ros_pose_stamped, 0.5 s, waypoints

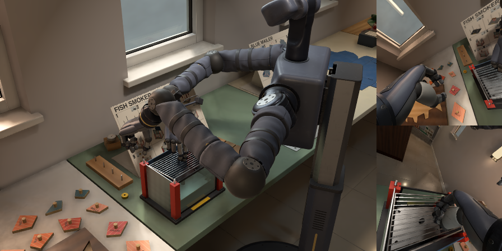R 387 175 178, -4 7 -100, -53 85 8, 6, tips 15 35 125, 24 59 125, 6 53 125, -10 43 56, -22 42 51. L 441 380 331, -1 0 -100, -99 17 1, 22, tips 15 -28 124, 24 -66 125, 7 -66 125, -10 -40 66, -22 -39 60. Base. Camera -74 1307 1062, 30 -79 -53, -94 -35 -1
right_pose: {position: {x: 0.3871, y: 0.1748, z: 0.1779}, orientation: {x: 0.275, y: -0.961, z: -0.040, w: 0.009}}
right_gripper: {position: 0.0064}
right_thumb: {thumb_x: 0.0150, thumb_y: 0.0346, thumb_z: 0.1248}
right_index: {index_x: 0.0235, index_y: 0.0587, index_z: 0.1255}
right_middle: {middle_x: 0.0064, middle_y: 0.0534, middle_z: 0.1253}
right_ring: {ring_x: -0.0102, ring_y: 0.0432, ring_z: 0.0558}
right_little: {little_x: -0.0219, little_y: 0.0417, little_z: 0.0507}
left_pose: {position: {x: 0.4409, y: 0.3801, z: 0.3308}, orientation: {x: 0.644, y: -0.765, z: -0.003, w: 0.002}}
left_gripper: {position: 0.0224}
left_thumb: {thumb_x: 0.0153, thumb_y: -0.0281, thumb_z: 0.1242}
left_index: {index_x: 0.0238, index_y: -0.0655, index_z: 0.1250}
left_middle: {middle_x: 0.0066, middle_y: -0.0656, middle_z: 0.1247}
left_ring: {ring_x: -0.0099, ring_y: -0.0403, ring_z: 0.0658}
left_little: {little_x: -0.0215, little_y: -0.0387, little_z: 0.0598}
base: {forward: 0.0000, left: 0.0000, turn_left: 0.000}

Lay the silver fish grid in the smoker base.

right_pose: {position: {x: 0.3870, y: 0.1751, z: 0.1412}, orientation: {x: 0.275, y: -0.961, z: -0.042, w: 0.008}}
right_gripper: {position: 0.0000}
right_thumb: {thumb_x: 0.0181, thumb_y: 0.0477, thumb_z: 0.1205}
right_index: {index_x: 0.0217, index_y: 0.0459, index_z: 0.1208}
right_middle: {middle_x: 0.0056, middle_y: 0.0519, middle_z: 0.1246}
right_ring: {ring_x: -0.0107, ring_y: 0.0436, ring_z: 0.0553}
right_little: {little_x: -0.0213, little_y: 0.0412, little_z: 0.0510}
left_pose: {position: {x: 0.4407, y: 0.3799, z: 0.3309}, orientation: {x: 0.640, y: -0.768, z: -0.001, w: 0.003}}
left_index: {index_x: 0.0237, index_y: -0.0649, index_z: 0.1250}
left_middle: {middle_x: 0.0066, middle_y: -0.0657, middle_z: 0.1247}
left_ring: {ring_x: -0.0099, ring_y: -0.0404, ring_z: 0.0659}
left_little: {little_x: -0.0213, little_y: -0.0387, little_z: 0.0598}
